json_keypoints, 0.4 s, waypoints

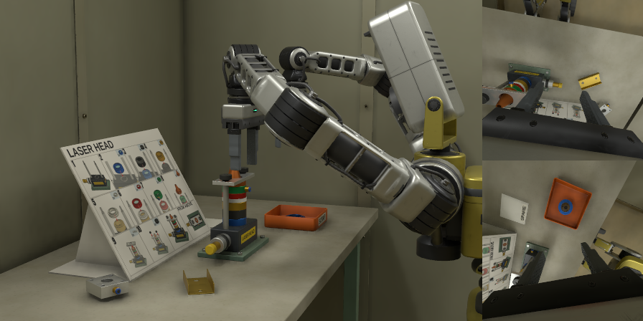R 408 -197 232, 0 0 -100, -85 -53 0, 70. L 418 155 231, 1 -1 -100, 9 100 -1, 70. Base. Camera -50 1498 441, 33 -93 -14, -94 -33 0
{"right": {"points": [408.3, -196.8, 351.8, 446.3, -173.4, 231.8, 370.4, -220.9, 231.9]}, "left": {"points": [417.5, 155.6, 350.8, 422.2, 199.5, 230.5, 414.1, 109.7, 231.2]}, "base": [0.0, 0.0, 0.000]}

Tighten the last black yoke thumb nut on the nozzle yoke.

{"right": {"points": [408.5, -196.6, 351.5, 446.6, -173.3, 231.4, 370.6, -220.8, 231.5]}, "left": {"points": [403.8, 171.8, 352.5, 405.1, 217.0, 232.5, 403.2, 126.8, 232.4]}}
